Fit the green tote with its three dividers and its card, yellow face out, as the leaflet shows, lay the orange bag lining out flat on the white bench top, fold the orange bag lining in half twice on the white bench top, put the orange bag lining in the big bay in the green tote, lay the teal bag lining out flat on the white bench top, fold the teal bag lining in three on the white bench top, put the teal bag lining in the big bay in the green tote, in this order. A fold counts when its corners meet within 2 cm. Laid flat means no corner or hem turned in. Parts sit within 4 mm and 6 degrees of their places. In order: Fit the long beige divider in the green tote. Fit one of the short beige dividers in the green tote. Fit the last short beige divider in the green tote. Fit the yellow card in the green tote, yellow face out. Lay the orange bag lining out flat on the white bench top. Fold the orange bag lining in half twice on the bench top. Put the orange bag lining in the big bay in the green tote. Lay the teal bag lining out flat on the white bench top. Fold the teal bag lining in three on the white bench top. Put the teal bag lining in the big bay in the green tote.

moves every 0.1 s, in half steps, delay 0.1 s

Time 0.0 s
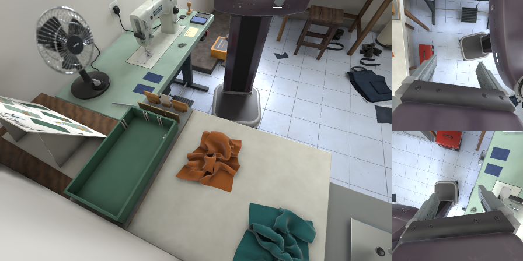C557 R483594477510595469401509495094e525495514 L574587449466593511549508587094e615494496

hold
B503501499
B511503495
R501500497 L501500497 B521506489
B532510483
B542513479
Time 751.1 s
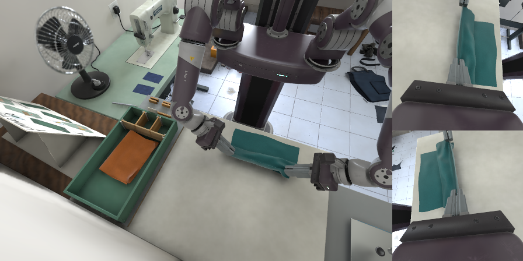C557 R523650324568567470460500408003e503561385 L566650307434570529541501591003e609564342

L501498504
hold
hold
R497498503 L501498504
R498496504 L501496504
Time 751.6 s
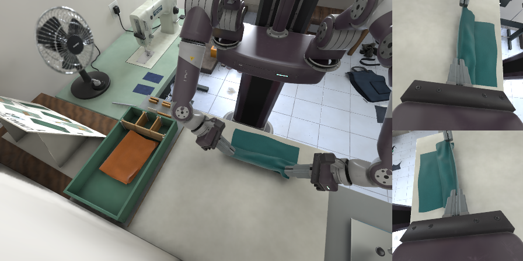C557 R523650324568567469460499409003e503561385 L566650307434570528540501591003e609563342

hold
L501496502
hold
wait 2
R501472504 L501472504
R501446504 L501448504
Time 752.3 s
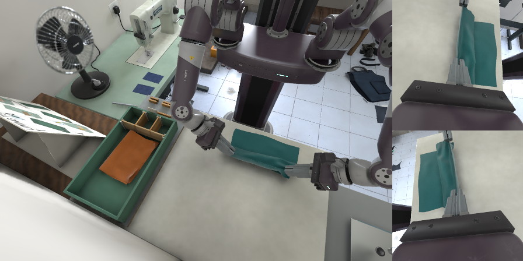C557 R523650325568567469459499409003e503559386 L566649307434570528540501591003e609562343

R498436504 L501436502
R497440500 L500440500
R495444491 L496444493
R494450487 L495450488
R495468491 L496468493
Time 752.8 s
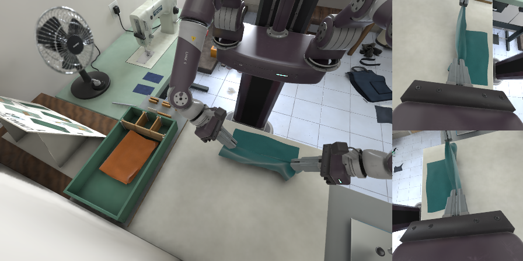C557 R523634323568567469459499409003e505551390 L566634306434570528540502591003e609554346

hold
hold
hold
hold
hold
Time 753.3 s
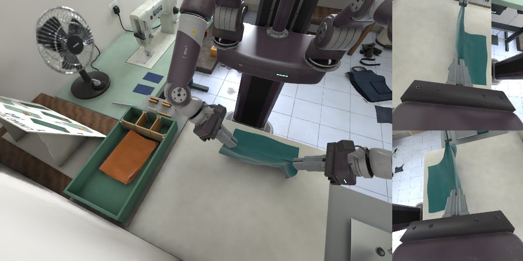C557 R522632323568567469460499409003e505551390 L565632306434570528541501591003e609553346

hold
hold
hold
hold
hold
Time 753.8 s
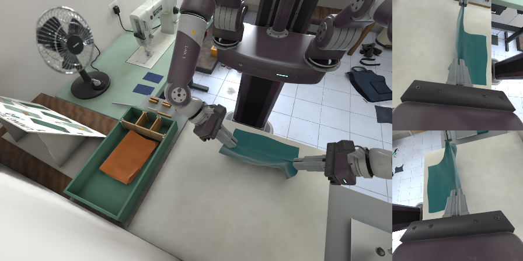C557 R522632323568567469460499409003e505551390 L565632306434570528541501591003e609553346

hold
hold
hold
hold
hold
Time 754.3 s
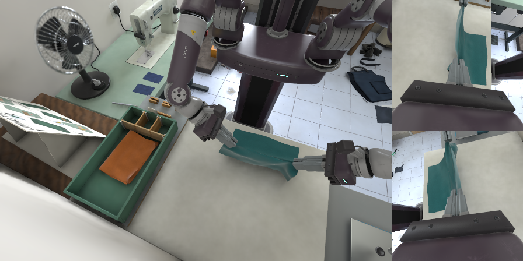C557 R522632323568567469460499409003e505551390 L565632306434570528541501591003e609553346

hold
hold
hold
hold
hold
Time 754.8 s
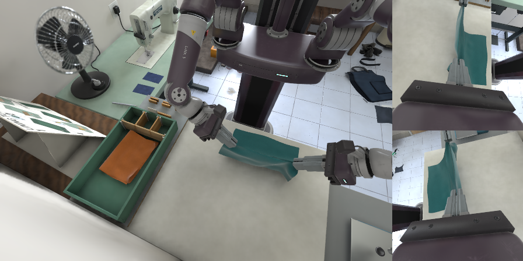C557 R522632323568567469460499409003e505551390 L565632306434570528541501591003e609553346

hold
hold
hold
hold
R494506490 L495506488
R489516481 L489516478
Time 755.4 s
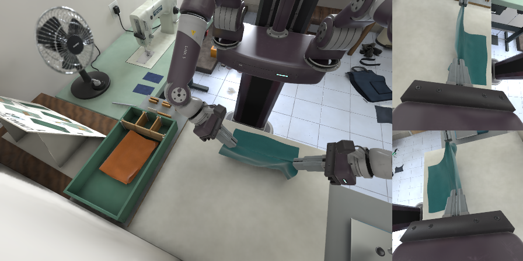C557 R522632322568567469460499409003e504552389 L565632305434570528541501591003e609554346

R491524486 L491526484
R498528501 L500528500
R507532520 L508530519
R513534531 L514532532
R514536535 L518536537
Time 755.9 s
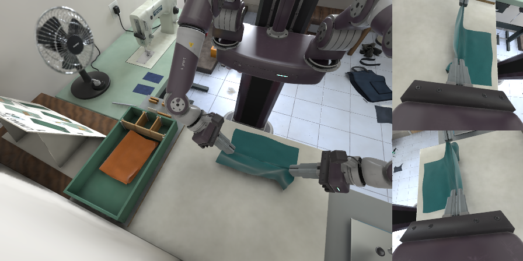C557 R522640322568567470460499409003e504556387 L565640305434570528541501591003e609558344

R514540538 L517538538
R514540538 L517540538
R514538538 L517540538
R515536537 L517536538
R514532535 L515532537
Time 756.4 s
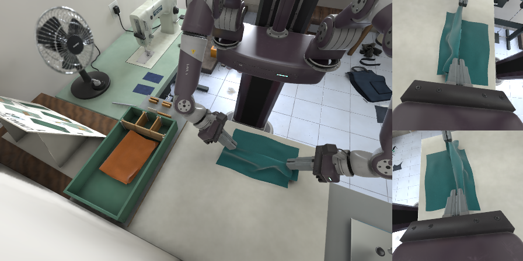C557 R526651331568567469459499409003e504558389 L569651314434569528540501592003e611560345

R513530534 L516530534
R511528532500500500518 L514526532500500500519
R512516529 L513516531
R509502526500500500517 L511500525500500500527
R507482520 L510482521
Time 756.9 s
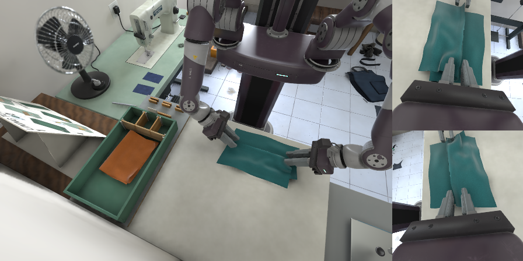C557 R529657339568567469459499409032e505559390 L573657322433569528540502592032e613561347

R504468515500500500494 L506468513500500500494
R492462499500506500500 L499462493502494499500
R477464482500514500487 L493464467502484499483
R459472464502522499500 L488474439501474502500
R446480454502530499487 L486484421500466503487
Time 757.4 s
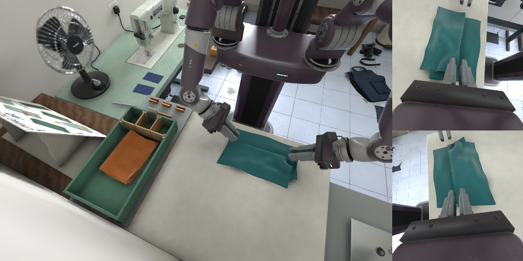C557 R527650338565567464453499412013e505554394 L573649319432569523533501594013e614556349

R440486451500534500500 L483488412501462502500
R444486453500532500500 L484490416501464502500
R464490473500520500500 L490492448498476501500
L497496481
R498498501498502501500
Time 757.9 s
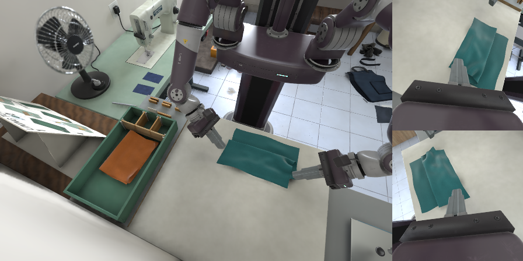C557 R514647328556567451434500425000e502553394 L569647301427568505507500600000e614558346

hold
hold
hold
hold
R504516489500520500500 L488516502501482502500
R505536475500540500500 L479532500500462503500
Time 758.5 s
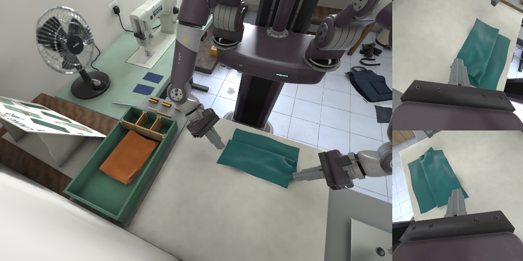C557 R514647327555567449432499426000e503554394 L569647301427568503505501600000e613558347

R505546472500548500500 L477540501500452503500
R502544475500546500500 L482538500500454503500
R501538486500530500500 L490536503500470500500
R500530497 L497530503
R500526503 L500526503
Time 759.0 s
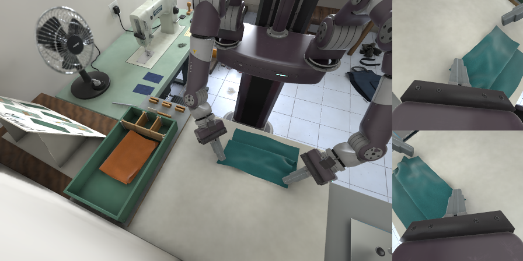C557 R516658321536567435412500452000e508561392 L565658300429567480473500596000e610561349

R500524503 L498524501
R500514503 L500514503
R500504503500502500500
R500506503
hold
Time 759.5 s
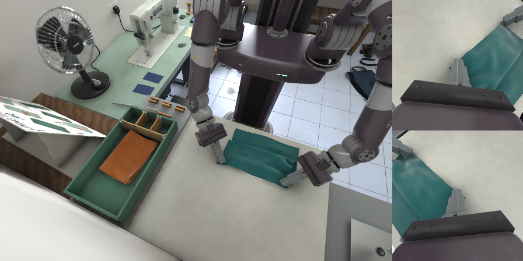C557 R515662321535566434412500453000e508563391 L565661300428567479472500596000e610564349

R499506498 L499506498
R489506475500500500500 L491506474500500500500
R480506449 L482506447501498502500
R477506433499500498500 L475506433500498503500
R476506431 L475506430
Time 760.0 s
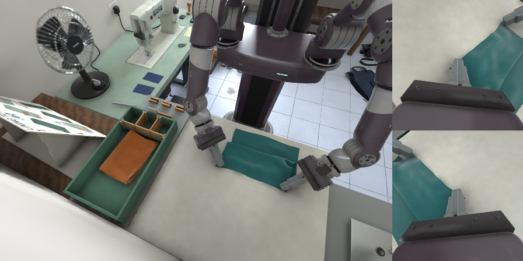C557 R513662314536566434412500453000e506567387 L563661293428566479472499596000e609568344

R475506433 L476506431498498501500
R476506434497502500500 L476506431498496501500
R477506436 L476506434
R478506437497500500500 L477506436498498501500
R478506440 L477506438498498501500
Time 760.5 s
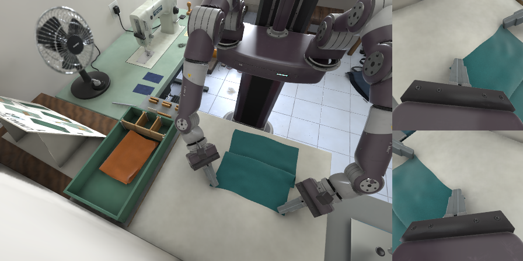C557 R507661297536564432412500453000e503575379 L556661276426564478471500596000e606577337

R478506440499502498500 L478506440498496501500
R479506441499502498500 L478506440498496501500
R478506443497502500500 L478508440498496501500
R478506443 L478508440498498501500
R481506446 L479508444498498501500
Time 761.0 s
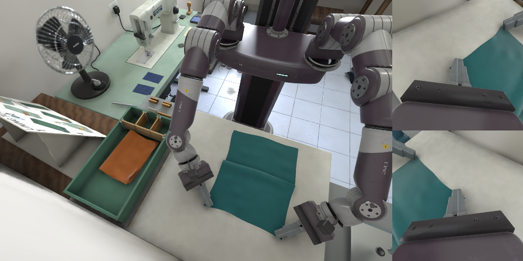C557 R501661281537562431412500453000e500586372 L551661260425562477470500595000e603590331

R489506465498500501500 L488508463498498501500
hold
hold
R500506500500502500500
R500502500 L500504503
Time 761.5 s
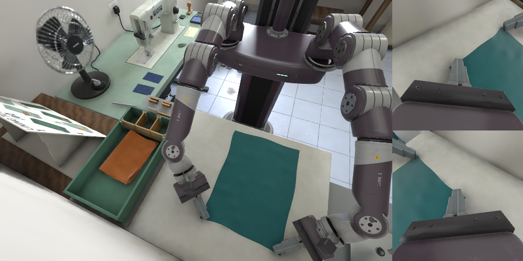C557 R499661275537561430412500453000e500591371 L549661254425561476469500595000e603596329

R501484504 L501488504
R505464509501496502515 L502470512502504499515
R523458530501476502500 L507462536499526496500
R540466557503454503531 L514466567499550490524
R549476571505444503500 L520476583501562489500
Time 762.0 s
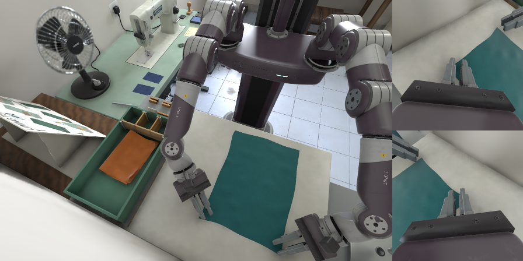C557 R502656279544562435417499444029e499583372 L550656258424563485481501598029e604589330

R551480572507440505515 L522480586501566489516
R552484574507438505500 L524484587501568489500
R548484572505442503500 L524482582501564489500
R530488548504462502500 L517488554502540493500
L507494523502516496500
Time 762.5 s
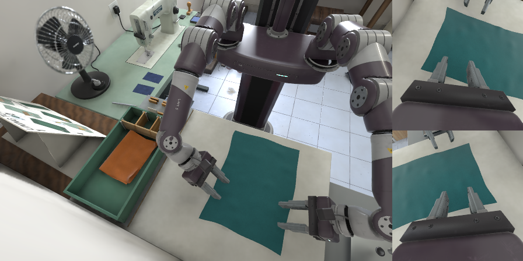C557 R515651296566567466455499411046e499579372 L555651278433570524535501594047e604588329

R504498507
L500498506
hold
hold
hold
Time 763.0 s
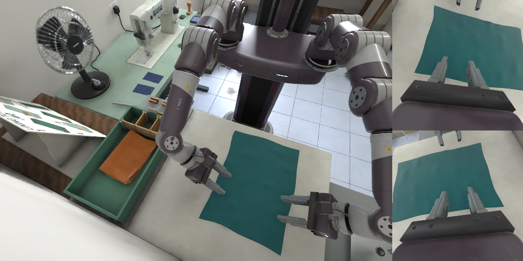C557 R515651297567567469458500409046e500580372 L555651280435571527538500592047e603589329

hold
L500498506
hold
R501498504 L500498506
hold
hold
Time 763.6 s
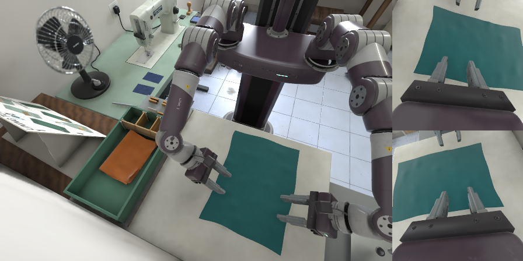C557 R515651298567567469458500409046e500579372 L555651280435571527538500592047e603588329

hold
R500514503 L501510502498502501500
R500528503498500501500 L503524500
R498534501 L503532500
R497532503 L503530500498500501500
R498528504 L503524503
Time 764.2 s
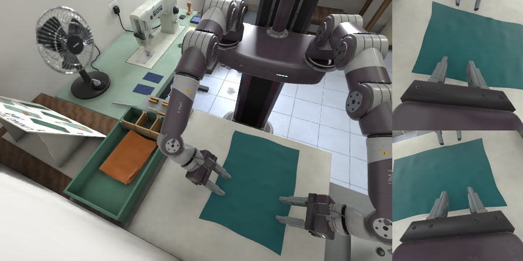C557 R515656297567567469458500409046e499584372 L556656279435571528539500592047e604595328

R501520504 L501518504
R501518504 L501516504
R500516503 L500516503
L500510503
R500506503 L501504504500500500497
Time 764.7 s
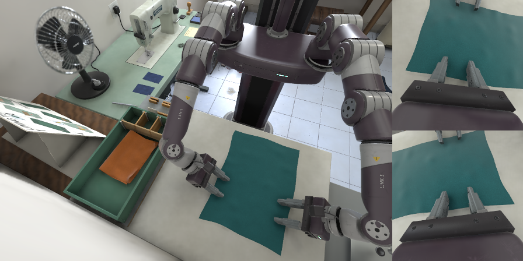C557 R515661298567567468458499409046e499588371 L556661279434570527539501592047e604599328

R500506503500500500500 L500504503500500500490
hold
L498504501499500498510
hold
hold
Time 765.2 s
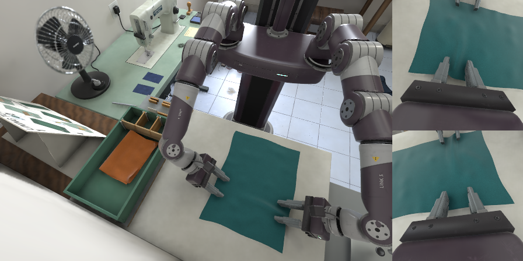C557 R515661298568566468458499409046e499588371 L556661279434570527540501592047e604600328

hold
R501506502500500500490 L500504503500500500490
R501506502500500500490 L498504504501500502490
R501506502500500500490 L500504503500500500490
R500506503501500502490 L498504501499500498490
R500506503501500502490 L500504503499500498490
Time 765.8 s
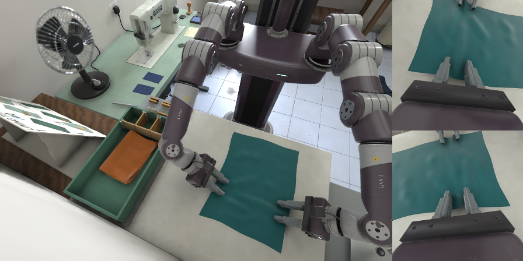C557 R515661298568566468458499409026e499589371 L556661279434570528540501592027e604600328

R501506502500500500490 L498504504500500500490
R501506502501500502500
R500506503501500502492 L498504501499500498492
L500504503500500500500
R500506503500500500495 L500504503500498500495
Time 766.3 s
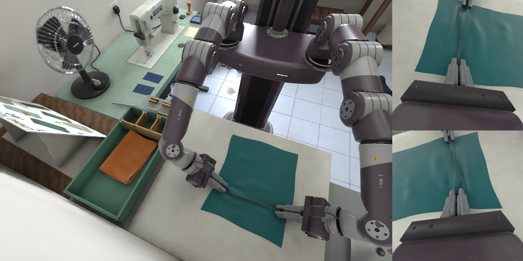C557 R515661297568566468458499409008e499589371 L556661279434570528540501592008e604600328

R500504503501500502500 L500502503
R501504504 L500502503499500498500
R501502504
L500500503
hold
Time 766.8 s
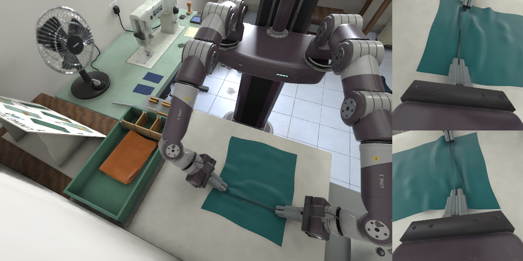C557 R515661297568566468458499409003e499588371 L556661279434570527539501592002e604599328

hold
R498494504501500502512
R495486507501500502525
R491478508
R488470507500500500524
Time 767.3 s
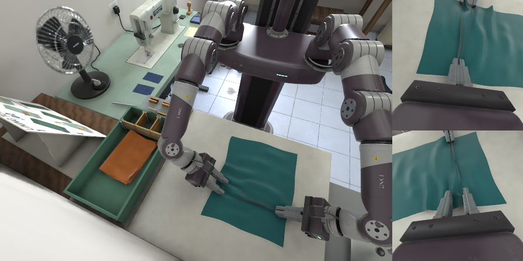C557 R514659298567567468458500409028e498586372 L556661279434570527539501592002e604599328

R487464503
R487462500
R491474502
R497488503
hold
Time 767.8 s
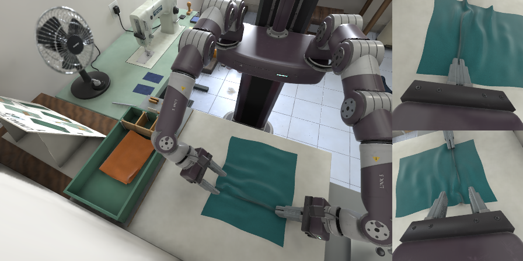C557 R512652298567567468458500409052e497582373 L556661279434570527539501592002e604599328

hold
R503508500497500497492
R503516500495500494484
R502520499495500491500
R502518499496500493500
R501520502498500494500
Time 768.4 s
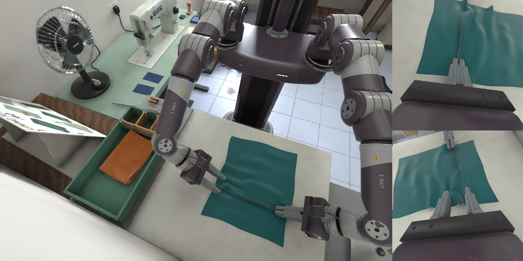C557 R512656298570563467458499409036e496587372 L556661279434570527539501592002e604599328

R501522502
R501522502
R501520502
R500512503
hold
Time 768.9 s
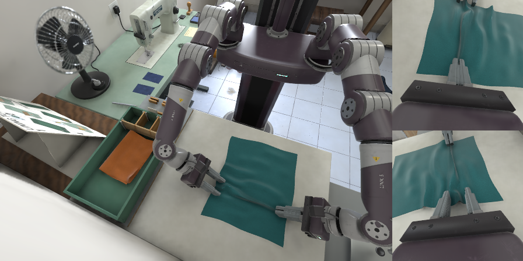C557 R512661297572561466458499409036e496593372 L556661279434570527539501592002e604599328

R501504504501500502497
R501504504501500502490
R500502503500500500505
R500502503500500500509
hold
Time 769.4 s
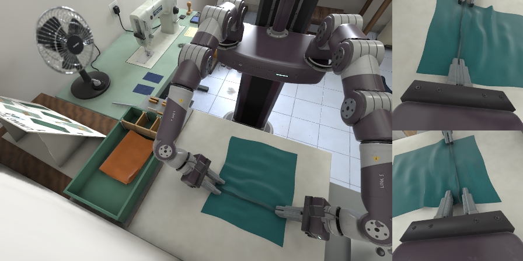C557 R512661297572561466458499409038e496593372 L556661279434570527539501592002e604599328

hold
R501502502500500500492
R501502502500500500490
R501502502500500500493
R501504504501500502490
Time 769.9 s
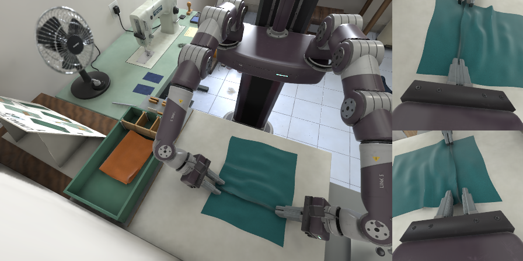C557 R512661297572561466458499409020e496593372 L556661279434570527539501592002e604599328

hold
R500502503500500500492
hold
R501502504501500502495
hold
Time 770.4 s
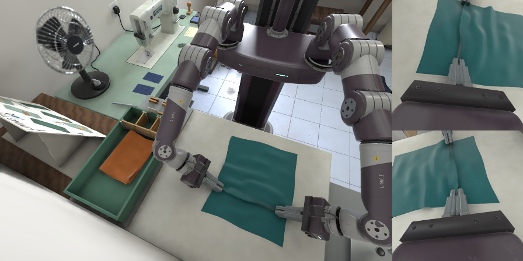C557 R512661297572561466458499409002e496593372 L556661279434570527539501592002e604599328

R501500502500500500500
hold
hold
hold
R503482510 L505482509
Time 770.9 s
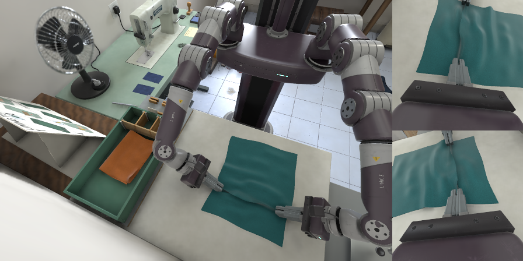C557 R512661297572561466458499409002e496593372 L556661279434570527539501592002e604599328

R504466517501500502500 L510464515
R508452525 L515450524
R511448532 L516448534
R514446538 L517446538
R516446541 L518444543
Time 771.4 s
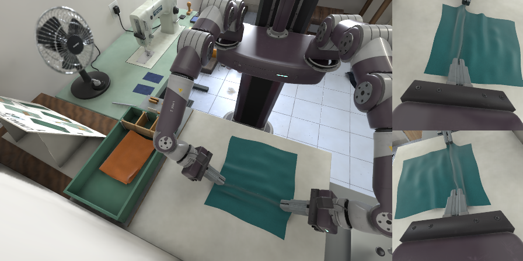C557 R514652302571561466458499409002e497576375 L559651284434570526539502592002e606579332

R519450544 L520448546
R521452547 L523452549
R523458549 L524458550
R521464550 L523462552
R521468550 L523468552
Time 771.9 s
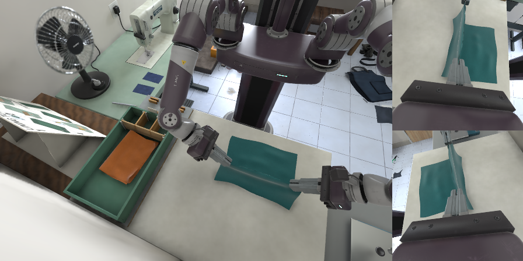C557 R519640314571561466457499409002e501560383 L564640296434570526538502592002e609561340

R520470549 L521472550
R513482531 L514482532
R505492512
L501498502
R498500501
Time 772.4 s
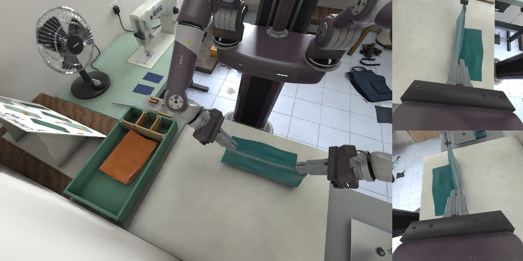C557 R523635321572561467458500409002e502554387 L568635304434570527539501592002e610555344

hold
hold
hold
hold
hold
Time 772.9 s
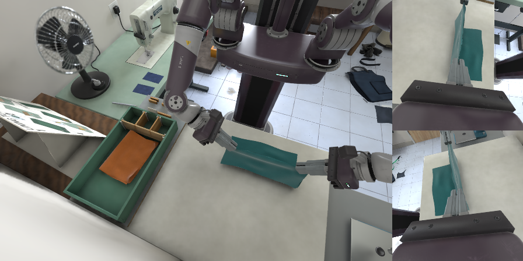C557 R523636321572561467458500409002e502554387 L568635304434570527539501592002e611555344

hold
hold
hold
hold
hold
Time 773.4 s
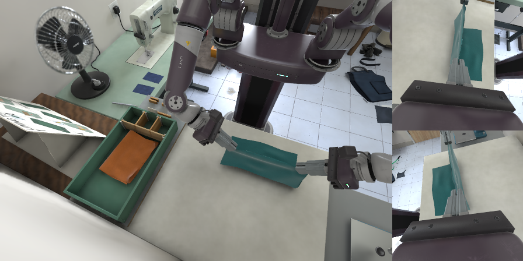C557 R523636321572561467458500409002e502554387 L568635304434570527539501592002e611554344

R507508515 L509508516
R515518527 L516518531
R515528537 L516526541
R512532539 L513532544
R511538541 L510538543
